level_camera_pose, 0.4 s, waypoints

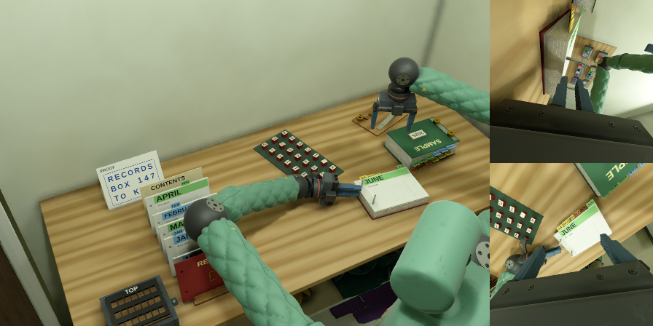R 467 1130 1330, 0 100 0, 100 0 -9, 102. L 370 1328 1226, 100 8 -1, 8 -100 3, 16. Base. Camera 1388, 0 70 72, 100 1 0
R617783583500600500600500491102 L592832557600508499508400503016 B500500500

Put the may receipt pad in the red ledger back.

R617782582 L564812545599515502515402484016
